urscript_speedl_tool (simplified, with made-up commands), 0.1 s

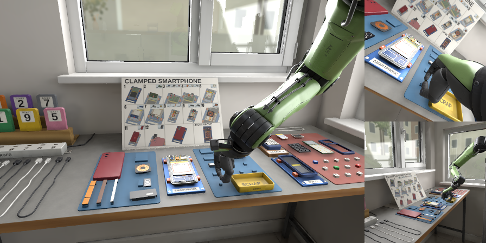R 120 352 528, 0 100 0, -17 0 99, 0, tips 18 35 106, 18 56 108, 6 44 66, -10 41 58. Base. Camera 375, 1 32 95, 100 -2 0

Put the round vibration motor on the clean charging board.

speedl(in_tool([0.003, 0.002, -0.085, 0.00, 0.00, 0.00]), a=5)
rq_move(255)
set_thumb([0.000, 0.000, 0.000])
set_index([0.000, 0.000, 0.000])
set_middle([0.000, 0.000, 0.000])
set_ring([0.000, 0.000, 0.000])
set_base([0.000, 0.000, 0.00])
